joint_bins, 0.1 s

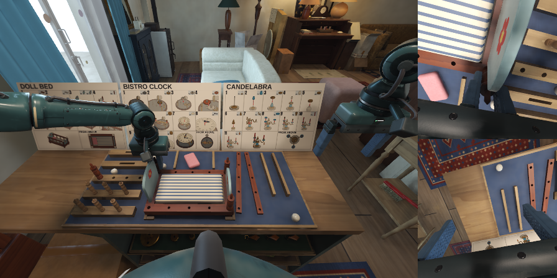R joints 130 67 -123 112 -75 89 -139, 401 -331 265, 0 -1 -100, 2 100 -1, 110. L joints 99 35 -120 91 98 -65 53, 495 185 96, 0 0 -100, 0 100 0, 19. Torso joints 480. Base. Head 0 41. Camera 113 0 556, 75 0 -66, 0 -100 0

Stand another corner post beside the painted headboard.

128 128 128 128 128 128 128 255 128 128 128 128 128 128 128 74 128 128 128 128 128 128
